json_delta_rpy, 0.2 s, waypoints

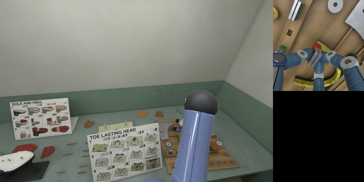R 447 -269 110, -1 1 -100, 100 -8 -1, 6, tips 0 -19 146, 5 4 145, -6 4 144. Base. Camera 28 137 809, 82 -14 -56, -16 -99 0

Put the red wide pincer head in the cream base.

{"arm": {"position": {"x": 53.4, "y": 15.5, "z": 1.8}, "rotation": {"roll": -0.1, "pitch": -0.4, "yaw": 0.3}, "grip": 0.00, "thumb": {"thumb_x": 0.0, "thumb_y": 15.6, "thumb_z": -7.6}, "index": {"index_x": -15.8, "index_y": -10.3, "index_z": -11.9}, "middle": {"middle_x": 14.4, "middle_y": -9.5, "middle_z": -10.9}}}
